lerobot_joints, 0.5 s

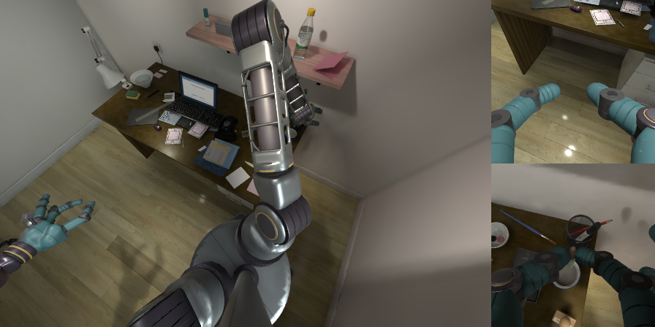R joints 7 43 -65 125 152 32 -47, 398 -830 237, 30 -60 -74, -85 -52 8, 4, tips 0 -18 231, 37 121 233, 0 14 234, -37 122 233. L joints 84 72 71 94 -31 40 13, 723 401 230, 53 -68 -51, -77 -64 5, 40, tips 0 35 232, 37 -164 207, 0 -32 234, -37 -164 207. Torso joints 183. Camera 23 -42 1116, 34 -31 -89, -66 -75 0
{"right_j1.pos": 7.0, "right_j2.pos": 42.7, "right_j3.pos": -65.4, "right_j4.pos": 124.7, "right_j5.pos": 152.4, "right_j6.pos": 32.4, "right_j7.pos": -46.8, "right_grip.pos": 2, "right_thumb_x.pos": 0.0, "right_thumb_y.pos": -18.0, "right_thumb_z.pos": 230.9, "right_index_x.pos": 36.8, "right_index_y.pos": 121.3, "right_index_z.pos": 233.4, "right_middle_x.pos": 0.0, "right_middle_y.pos": 13.9, "right_middle_z.pos": 233.8, "right_ring_x.pos": -36.8, "right_ring_y.pos": 122.2, "right_ring_z.pos": 233.3, "left_j1.pos": 84.4, "left_j2.pos": 72.2, "left_j3.pos": 70.6, "left_j4.pos": 94.1, "left_j5.pos": -31.1, "left_j6.pos": 40.3, "left_j7.pos": 12.9, "left_grip.pos": 20, "left_thumb_x.pos": 0.0, "left_thumb_y.pos": 35.5, "left_thumb_z.pos": 231.6, "left_index_x.pos": 36.8, "left_index_y.pos": -163.9, "left_index_z.pos": 206.8, "left_middle_x.pos": 0.0, "left_middle_y.pos": -32.3, "left_middle_z.pos": 234.1, "left_ring_x.pos": -36.8, "left_ring_y.pos": -163.9, "left_ring_z.pos": 206.7, "t1.pos": 183.0}

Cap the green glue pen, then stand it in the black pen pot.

{"right_j1.pos": 1.7, "right_j2.pos": 50.4, "right_j3.pos": -70.1, "right_j4.pos": 120.6, "right_j5.pos": 156.9, "right_j6.pos": 25.7, "right_j7.pos": -34.4, "right_grip.pos": 0, "right_thumb_x.pos": 0.0, "right_thumb_y.pos": -2.5, "right_thumb_z.pos": 224.4, "right_index_x.pos": 36.9, "right_index_y.pos": 123.3, "right_index_z.pos": 232.5, "right_middle_x.pos": 0.0, "right_middle_y.pos": -8.1, "right_middle_z.pos": 223.7, "right_ring_x.pos": -36.9, "right_ring_y.pos": 123.3, "right_ring_z.pos": 232.8, "left_j1.pos": 84.3, "left_j2.pos": 72.1, "left_j3.pos": 70.6, "left_j4.pos": 94.0, "left_j5.pos": -31.0, "left_j6.pos": 40.3, "left_j7.pos": 12.9, "left_grip.pos": 20, "left_thumb_x.pos": 0.0, "left_thumb_y.pos": 35.5, "left_thumb_z.pos": 231.4, "left_index_x.pos": 36.9, "left_index_y.pos": -163.1, "left_index_z.pos": 207.2, "left_middle_x.pos": 0.0, "left_middle_y.pos": -32.5, "left_middle_z.pos": 234.2, "left_ring_x.pos": -36.9, "left_ring_y.pos": -163.2, "left_ring_z.pos": 207.2, "t1.pos": 182.3}
